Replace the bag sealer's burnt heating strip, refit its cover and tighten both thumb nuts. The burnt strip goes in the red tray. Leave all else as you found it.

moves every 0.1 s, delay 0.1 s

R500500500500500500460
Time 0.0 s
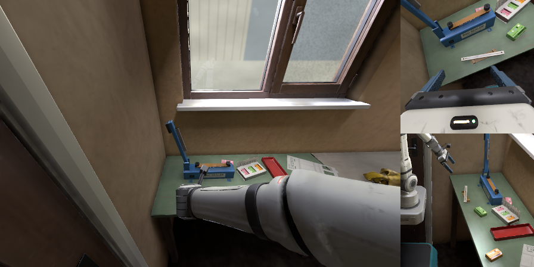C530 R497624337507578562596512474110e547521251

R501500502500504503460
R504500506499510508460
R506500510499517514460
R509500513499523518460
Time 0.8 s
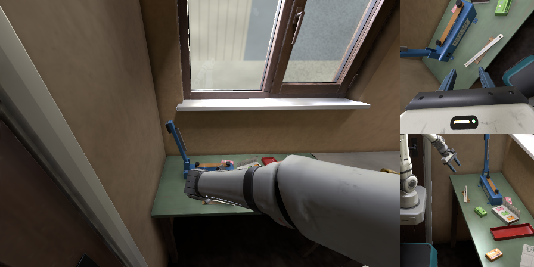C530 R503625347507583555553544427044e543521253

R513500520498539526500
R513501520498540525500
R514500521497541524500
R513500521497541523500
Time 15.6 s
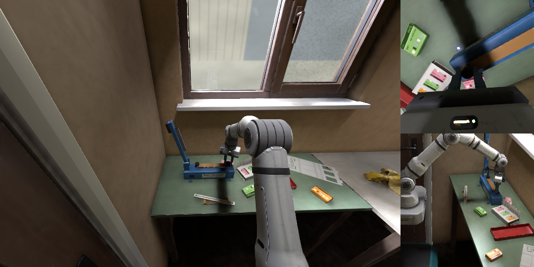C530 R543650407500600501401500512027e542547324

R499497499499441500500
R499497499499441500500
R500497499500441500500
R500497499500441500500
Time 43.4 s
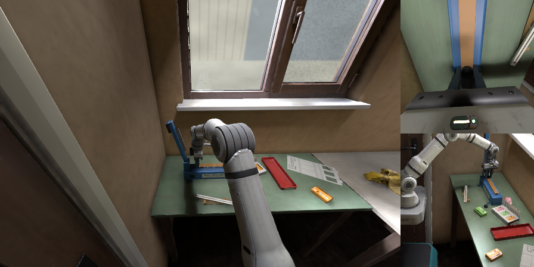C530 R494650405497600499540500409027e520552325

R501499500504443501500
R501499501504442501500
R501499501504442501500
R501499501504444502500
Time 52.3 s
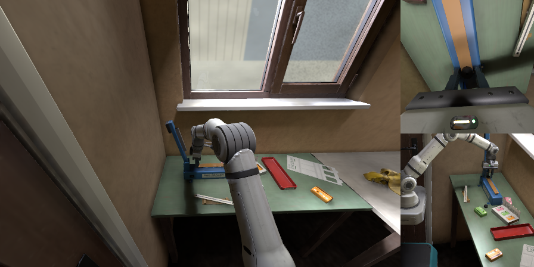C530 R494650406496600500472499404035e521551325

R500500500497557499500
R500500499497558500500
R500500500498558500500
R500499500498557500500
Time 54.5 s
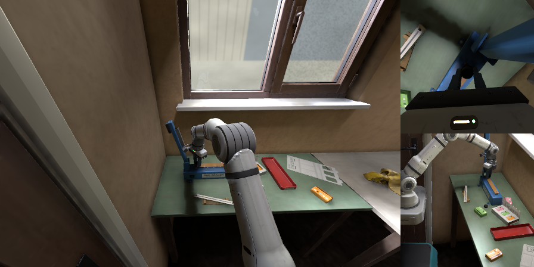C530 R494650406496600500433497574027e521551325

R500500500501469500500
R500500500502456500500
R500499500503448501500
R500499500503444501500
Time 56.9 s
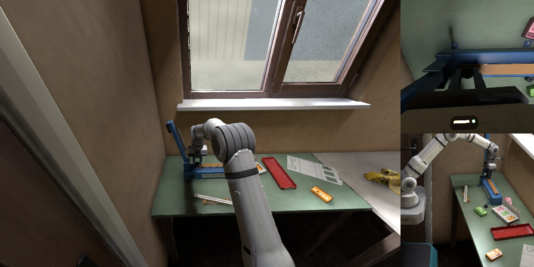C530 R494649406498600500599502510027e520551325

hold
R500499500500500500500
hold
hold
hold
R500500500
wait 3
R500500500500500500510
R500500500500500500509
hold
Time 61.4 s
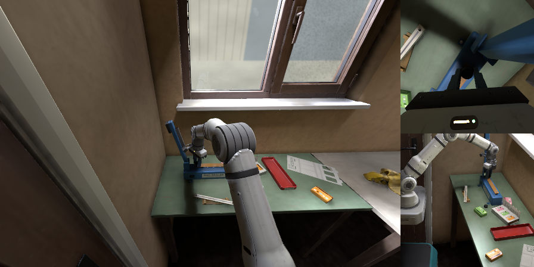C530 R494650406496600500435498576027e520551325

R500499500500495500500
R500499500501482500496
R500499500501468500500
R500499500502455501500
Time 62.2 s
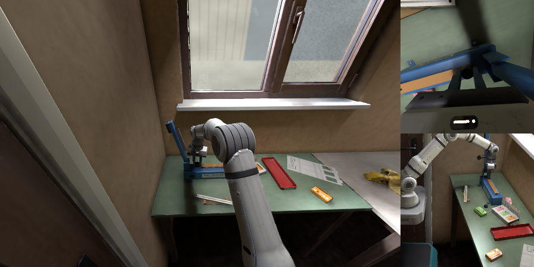C530 R494650405497600499400497498027e520551325

R500497500503443502500
R499497500502443501500
R499497500502443501500
R499496500503443501500
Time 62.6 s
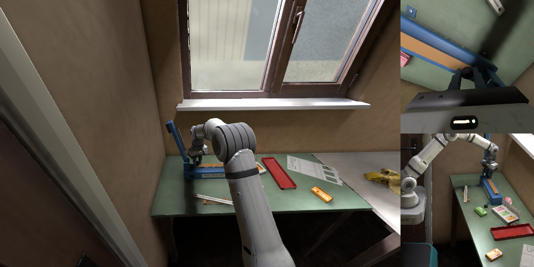C530 R494650405497600499431497427027e520551325

R499496500503442501500
R499497500503442501500
R499497500504443501500
R499497500504443502500
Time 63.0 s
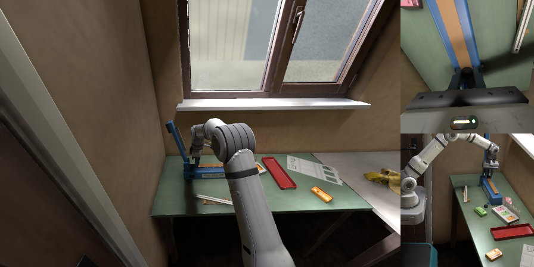C530 R494650405497600498504498400027e520552325

R499497500504443502500
R499497499504442502500
R499497499504442502500
R499497499503443502500
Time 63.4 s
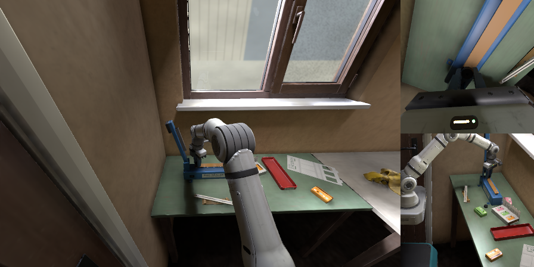C530 R494649405497600499575501433027e520551325

R499497499503445502500
R499497499503452502500
R499497499502463503500
R500497499501480502500
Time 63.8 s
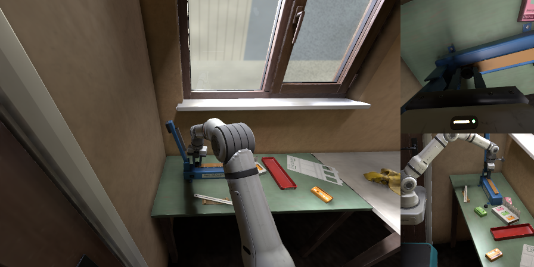C530 R494649405498600500600502498027e520551325

R500497499501493502500
hold
R500497499500500502500
hold
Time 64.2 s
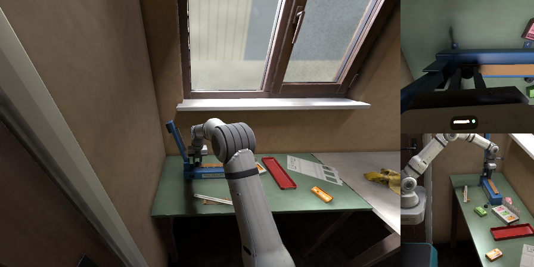C530 R494649406498600500599502510027e520551324

hold
R500499499500500500500
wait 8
R500499500500500500510
R500499500500500500509
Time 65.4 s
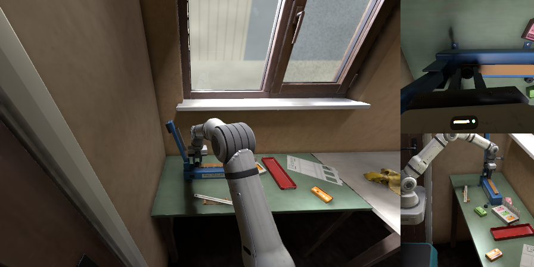C530 R494649406498600500599502510035e520551325

hold
hold
R500500499500506501500
R500499499499519502500
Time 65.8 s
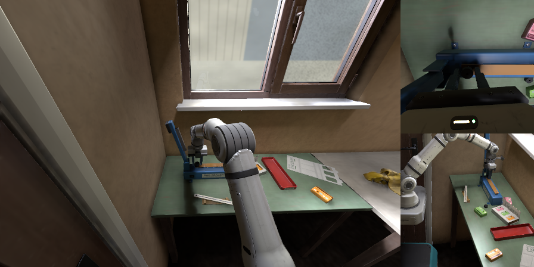C530 R494649406497600500600503508036e520551325

R500498499499534501500
R500499500498546500500
R499500500498553500500
R500501500498556500500
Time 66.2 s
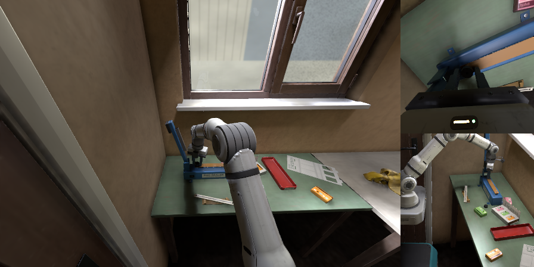C530 R494649406496600500582503443036e521551324

R500500500498557500500
R500500500498557499500
R500500500498558499500
R500501500498558500500
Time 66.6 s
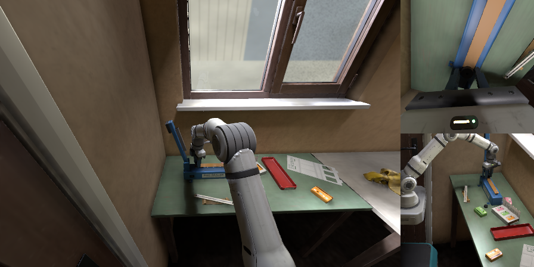C530 R494649406497600500527501404036e520551325

R500500499498557500500
R500500500498557500500
R500500500497557500500
R500500500498557500500
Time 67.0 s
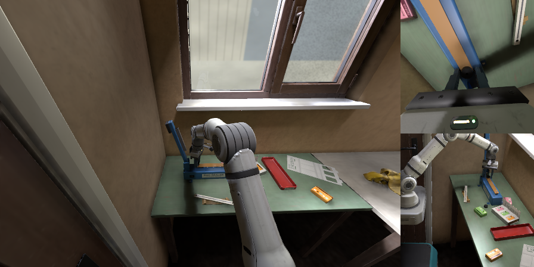C530 R494649406496600500450498413036e521551325

R501499500498557500500
R500499499498557500500
R500500500497558500500
R500500500497558500500
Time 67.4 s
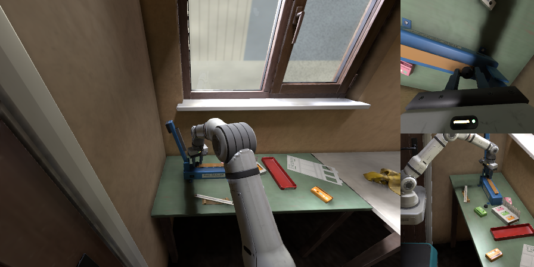C530 R494649406496600500401496485036e521551325

R500500500498557499500
R500499499498557499500
R499500500498554500500
R500500500498547500500
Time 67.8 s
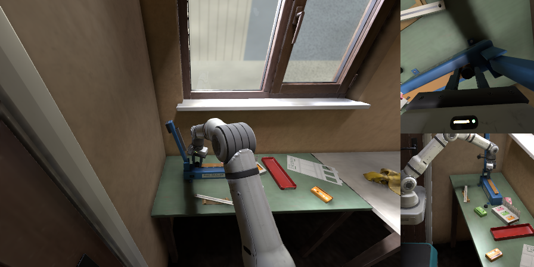C530 R494649406496600500414497551036e521551325

R501500500499535500500
R500499500500519500500
R500499500500507500500
hold
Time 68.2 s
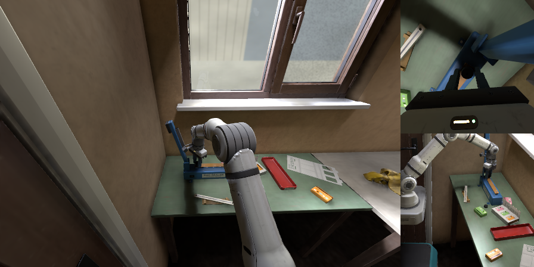C530 R494649406496600500435497576036e521551325

hold
R500500500500499500488
hold
hold
hold
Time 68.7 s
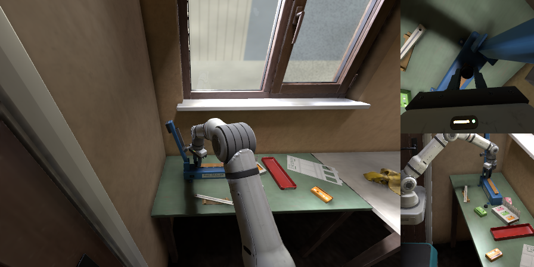C530 R494649406496600500435498576027e521551325

hold
R500500500500489500496
R500500500501474500500
R500499500502459500500
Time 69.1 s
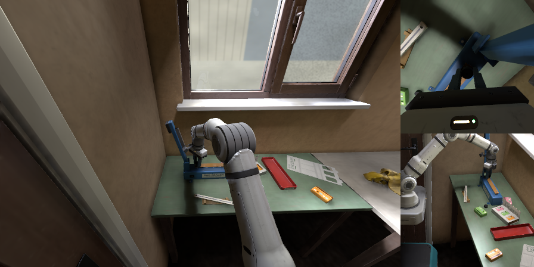C530 R494649406496600500424497564027e521551325

R500499500502449501500
R500498500503444501500
R500498500503443501500
R500498500503443502500
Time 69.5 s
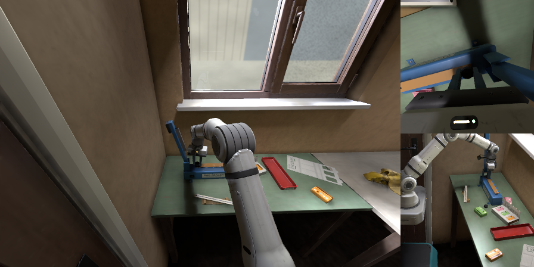C530 R494649406497600500400497496027e520551325

R500497500502443502500
R500497500502443502500
R500497500502443501500
R500497500502443501500
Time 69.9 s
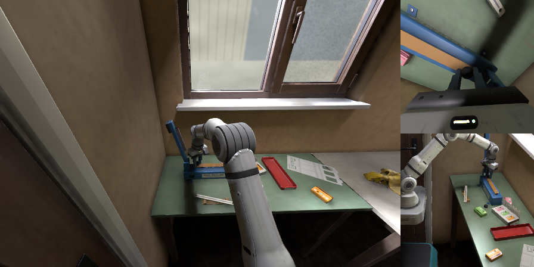C530 R494649405497600500433497426027e521551325

R500497500503442501500
R500497500503442501500
R500497500503443501500
R500497499503443501500
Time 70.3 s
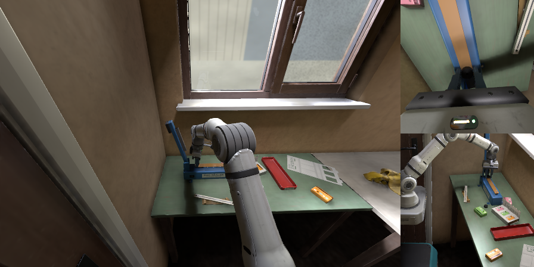C530 R494648406496600500516501401027e521551325

R500500499503443500500
R500501500502442500500
R500500500502442500500
R500500500502443500500
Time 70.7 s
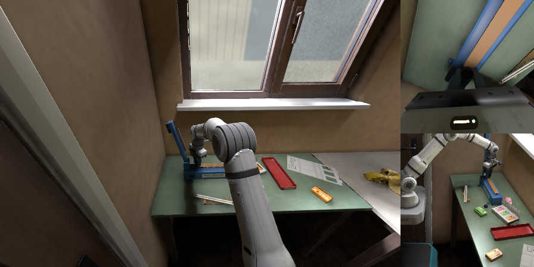C530 R494649406496600500576503435027e521551324

R500500500502444501500
R499500499502449501500
R500500500502457500500
R500499500501473500500
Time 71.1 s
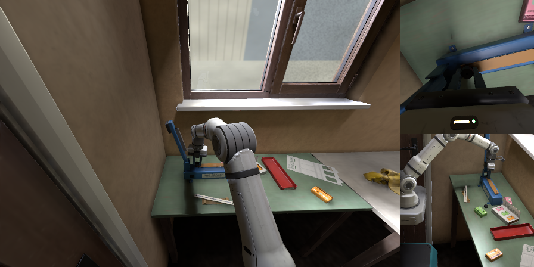C530 R494649406496600500600504500027e521551324

R500499500500488500500
hold
hold
R500494499
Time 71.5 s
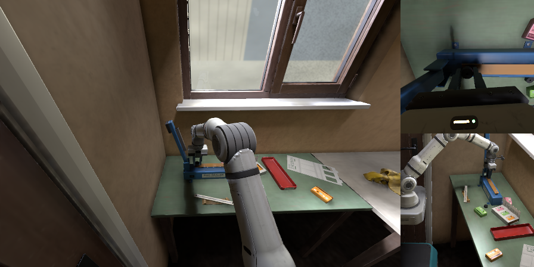C530 R494649406496600500599504510027e521551324

R501489499500502500500
R509484495500510500500
R519484490499521500500
R531488483499533500500
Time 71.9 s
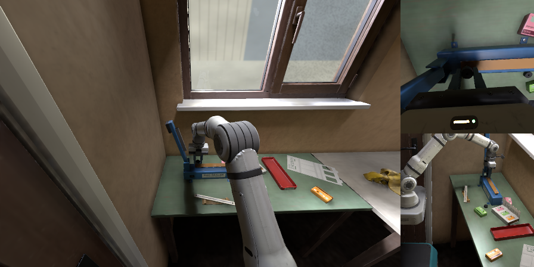C530 R498643404496600500600504497027e523547321

R539495479498541499500
R543500477498545499500
R543501477498546499500
R543500477499546499500
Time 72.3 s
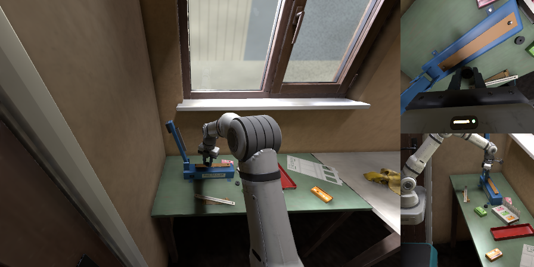C530 R514642395496600500580503441027e531540314

R543500477499546498500
R542501478498546498500
R540503479498546499500
R534507482499546499500
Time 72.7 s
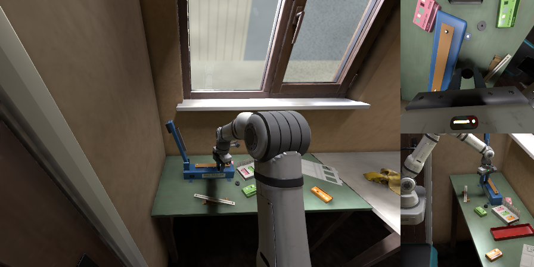C530 R531643386498600500529501404027e538535307

R528513485499546499500
R519521490499546499500
R513527494499546499500
R506532497499546499500
